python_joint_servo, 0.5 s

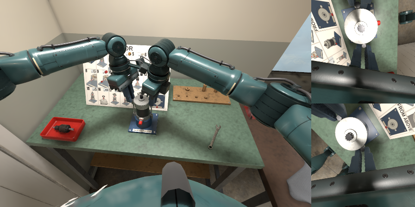R joints 75 4 -75 74 72 -90 1, 502 61 1003, 7 14 -99, 91 -41 0, 9. L joints 84 35 -88 84 93 -85 -66, 513 152 1003, -7 -14 -99, -91 41 0, 10. Torso joints 469. Base. Head 6 46. Camera 110 9 1398, 69 7 -72, 11 -99 0
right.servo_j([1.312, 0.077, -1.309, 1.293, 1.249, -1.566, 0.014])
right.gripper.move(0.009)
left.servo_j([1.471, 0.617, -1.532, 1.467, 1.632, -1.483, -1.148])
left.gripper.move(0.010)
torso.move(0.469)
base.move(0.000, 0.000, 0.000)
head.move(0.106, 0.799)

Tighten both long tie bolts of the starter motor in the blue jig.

right.servo_j([1.315, 0.072, -1.311, 1.284, 1.255, -1.576, 0.011])
right.gripper.move(0.024)
left.servo_j([1.470, 0.614, -1.531, 1.459, 1.636, -1.487, -1.156])
left.gripper.move(0.025)
head.move(0.105, 0.796)
